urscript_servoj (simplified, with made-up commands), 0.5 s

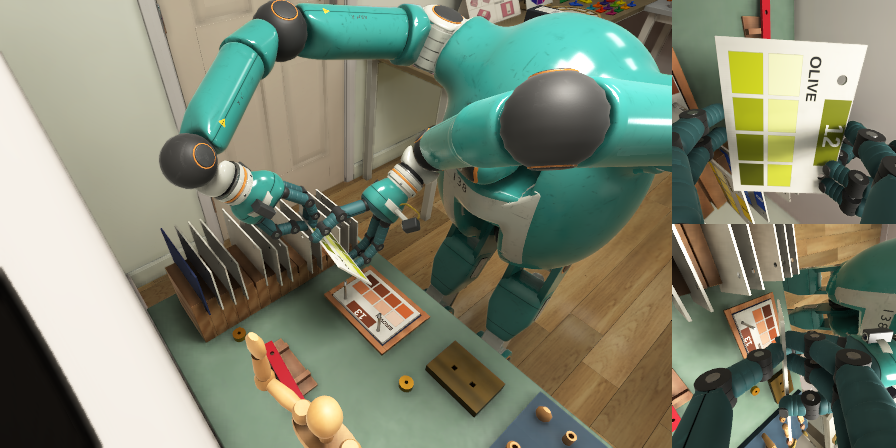R joints 110 44 -103 64 -37 103 46, 449 -141 990, -65 12 -75, -74 13 66, 0, tips 0 -7 144, 12 7 146, -12 7 146. L joints 123 17 -105 121 -136 85 134, 419 -85 951, 79 -13 -60, 59 -10 80, 104, tips 0 63 146, 12 -58 146, -12 -58 146. Torso joints 463. Base. Camera 728 307 1472, -45 -58 -68, -78 62 -1
right: servoj([1.9199, 0.7683, -1.8018, 1.1129, -0.6374, 1.7901, 0.8030])
right: rq_move(255)
right: set_thumb([0.000, -0.007, 0.144])
right: set_index([0.012, 0.007, 0.146])
right: set_middle([-0.012, 0.007, 0.146])
left: servoj([2.1534, 0.3015, -1.8397, 2.1177, -2.3710, 1.4803, 2.3416])
left: rq_move(45)
left: set_thumb([0.000, 0.063, 0.146])
left: set_index([0.012, -0.058, 0.146])
left: set_middle([-0.012, -0.058, 0.146])
set_torso([0.463])
set_base([0.000, 0.000, 0.0000])

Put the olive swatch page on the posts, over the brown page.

right: set_thumb([0.000, 0.016, 0.130])
right: set_index([0.012, -0.013, 0.135])
right: set_middle([-0.012, -0.013, 0.135])
left: rq_move(80)
left: set_thumb([0.000, 0.056, 0.146])
left: set_index([0.012, -0.052, 0.147])
left: set_middle([-0.012, -0.052, 0.147])
